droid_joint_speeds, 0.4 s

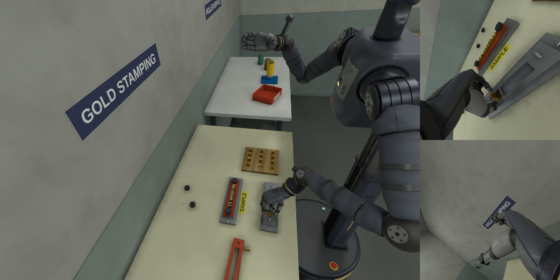R joints 24 39 -9 140 58 -33 95, 433 -83 1457, 5 98 17, 98 -9 20, 96, tips 15 -12 123, 21 106 124, 4 106 125, -13 107 122, -28 104 102. L joints -14 49 -40 120 -19 -69 57, 336 295 889, 2 35 -94, -100 0 -2, 14, tips 15 -26 124, 15 -68 125, 7 -44 66, -10 -41 59, -22 -41 54. Torso joints 891. Base. Camera 396 820 1726, 23 -73 -65, -97 -23 -9

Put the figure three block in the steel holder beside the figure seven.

[0.00, 0.00, 0.00, 0.00, 0.00, 0.00, 0.00, 0.00, 0.000, 0.000, 0.000, 0.000, 0.000, 0.000, 0.000, 0.000, 0.000, 0.000, 0.000, 0.000, 0.000, 0.000, 0.000, 0.00, 0.02, 0.02, 0.07, 0.03, -0.05, -0.03, 0.84, 0.000, 0.000, 0.000, 0.000, 0.000, 0.000, 0.000, 0.003, 0.009, 0.000, 0.000, 0.007, -0.001, 0.000, 0.006, 0.000, 0.000, 0.000, 0.000]
